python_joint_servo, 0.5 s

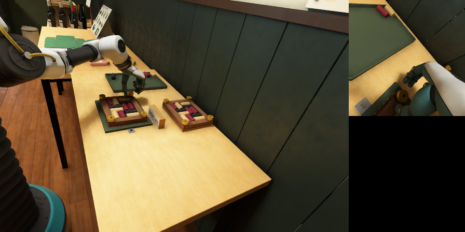R joints 3 27 86 7 -61 36, 444 -454 51, -4 2 -100, 84 -54 -5, 44, tips 15 17 124, 23 76 125, 6 76 125, -10 40 64, -22 39 59. Torso joints 442. Base. Camera -270 -738 430, 84 9 -53, 20 -97 15
arm.servo_j([0.054, 0.467, 1.500, 0.125, -1.058, 0.624])
arm.gripper.move(0.044)
arm.move_thumb(0.015, 0.017, 0.124)
arm.move_index(0.023, 0.076, 0.125)
arm.move_middle(0.006, 0.076, 0.125)
arm.move_ring(-0.010, 0.040, 0.064)
arm.move_little(-0.022, 0.039, 0.059)
torso.move(0.442)
base.move(0.000, 0.000, 0.000)

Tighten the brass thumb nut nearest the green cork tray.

arm.servo_j([-0.046, 0.518, 1.616, 0.176, -1.108, 0.668])
arm.gripper.move(0.045)
arm.move_index(0.024, 0.077, 0.125)
arm.move_ring(-0.010, 0.040, 0.066)
arm.move_little(-0.021, 0.039, 0.058)
base.move(0.000, 0.000, 0.001)
